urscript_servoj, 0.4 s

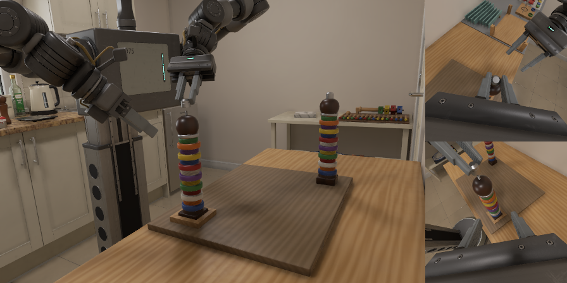R joints 106 76 -102 121 -47 22 -105, 470 -302 268, 24 68 -70, 94 -34 0, 64. L joints 115 -1 -104 104 -36 -11 -46, 486 -187 320, 31 -65 -69, -91 -42 0, 21. Torso joints 730. Camera 989 -715 379, -61 76 -22, 78 62 -5
servoj([1.8480, 1.3182, -1.7839, 2.1079, -0.8122, 0.3769, -1.8284]) # right
rq_move(108) # right
servoj([2.0055, -0.0215, -1.8111, 1.8135, -0.6332, -0.1986, -0.8070]) # left
rq_move(207) # left
set_torso([0.730])

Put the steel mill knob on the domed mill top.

servoj([1.8477, 1.3187, -1.7841, 2.1072, -0.8121, 0.3777, -1.8294]) # right
servoj([1.9985, -0.0248, -1.8149, 1.8132, -0.6309, -0.2066, -0.8100]) # left
rq_move(255) # left
